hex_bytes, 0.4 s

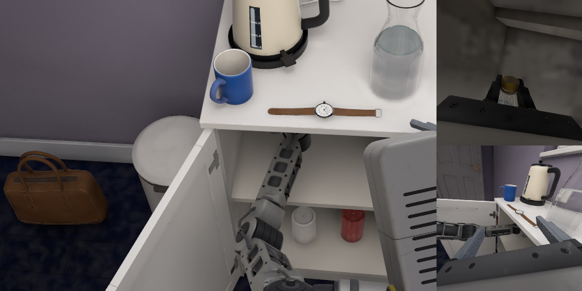R 227 1076 758, -80 14 58, 52 -33 79, 110. L -11 1292 1176, -25 1 97, 97 -1 25, 30. Camera 1503, -9 80 60, 99 11 0

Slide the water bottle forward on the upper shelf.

8008008008008008000008047C3449800800800FFE
